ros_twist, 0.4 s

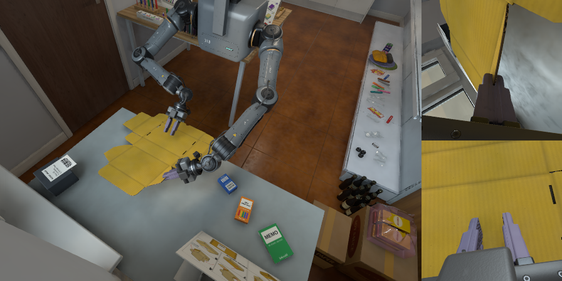R 539 -22 820, 76 1 -65, 1 -100 0, 30. L 774 144 870, 49 -73 -47, 20 63 -75, 2. Base. Camera 1094 488 1705, -55 -27 -79, -50 86 6

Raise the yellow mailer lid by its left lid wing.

right_twist: {linear: {x: 0.017, y: -0.004, z: -0.086}, angular: {x: 0.00, y: -0.01, z: -0.09}}
right_gripper: {position: 0.030}
left_twist: {linear: {x: -0.050, y: -0.004, z: 0.038}, angular: {x: 0.17, y: -0.62, z: -0.03}}
left_gripper: {position: 0.001}
cmd_vel: {linear: {x: 0.000, y: 0.000}, angular: {z: 0.000}}
